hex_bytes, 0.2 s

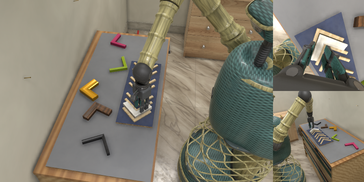R 27 1015 821, 0 100 0, -63 0 78, 32. Base. Camera 1102, 0 74 67, 100 0 0

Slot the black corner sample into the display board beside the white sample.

A307B87D2803808513B65800800800
